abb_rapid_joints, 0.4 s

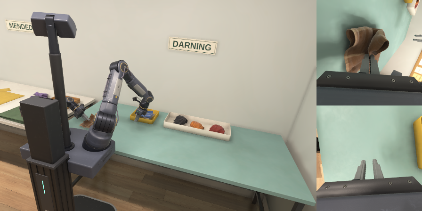R joints -26 46 -60 102 -132 -61 41, 458 -244 141, 3 37 -93, 100 -6 0, 18. L joints 68 93 80 87 -56 74 7, 463 191 41, -6 -82 -57, -5 -57 82, 2. Torso joints 558. Base. Camera -830 -722 861, 89 22 -40, 27 -96 8
T_ROB_R: MoveAbsJ [-25.7,46.0,-59.7,101.5,-131.5,-61.0,40.9], vmax, fine, tool0;
T_ROB_R: g_MoveTo 17.8;
T_ROB_L: MoveAbsJ [68.0,92.6,79.6,87.3,-56.1,73.6,7.1], vmax, fine, tool0;
T_ROB_L: g_MoveTo 2.5;
Set_torso [557.8];
Set_base [0.0,0.0,0.0];

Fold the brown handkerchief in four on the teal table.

T_ROB_L: MoveAbsJ [68.3,93.2,79.5,86.4,-55.7,74.0,5.9], vmax, fine, tool0;
T_ROB_L: g_MoveTo 4.2;
